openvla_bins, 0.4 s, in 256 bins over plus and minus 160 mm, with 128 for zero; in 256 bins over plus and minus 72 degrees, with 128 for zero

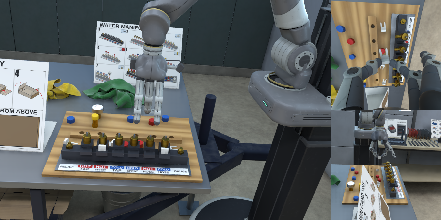R -58 -16 1072, -11 90 43, 3 44 -90, 19, tips 0 -23 175, 30 99 175, 0 19 178, -30 103 173. Camera 707, 10 -86 -49

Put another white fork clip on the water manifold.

139 166 72 137 56 87 6 128 128 128 128 128 128 128 128 128 128 125 129
